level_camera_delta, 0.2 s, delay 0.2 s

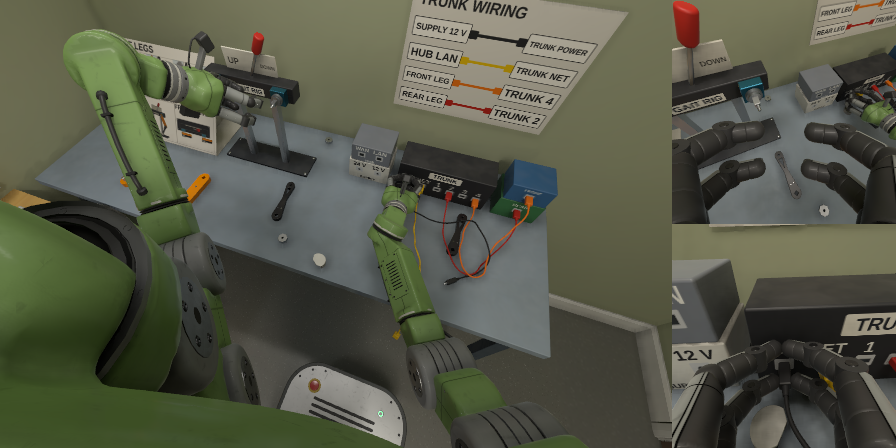R 210 669 575, 36 31 88, 93 0 -37, 0, tips 18 -9 144, 18 6 144, -18 13 146, -18 -12 146. L -186 384 545, 53 64 56, 73 0 -68, 32, tips 18 24 130, 18 -24 131, -18 -24 131, -18 23 131. Base. Camera 1489, 0 84 54, 100 0 0

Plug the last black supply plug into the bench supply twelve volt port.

R501500500500500500522t500490502i500513503m500506501r500493501 L500500500500500500501t500500500i500500500m500500500r500500500 B500500500
